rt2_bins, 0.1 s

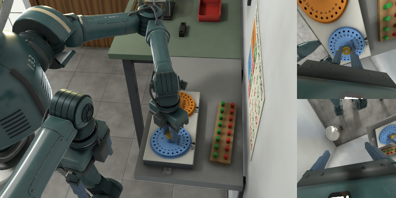R 344 -92 247, 0 0 -100, 0 100 0, 110. L 416 183 72, 0 0 -100, 90 -43 0, 26. Base. Camera 653 -405 885, -31 62 -72, 93 36 -9

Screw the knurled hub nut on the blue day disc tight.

0 128 128 128 128 128 128 0 128 128 128 127 129 87 226 128 128 128
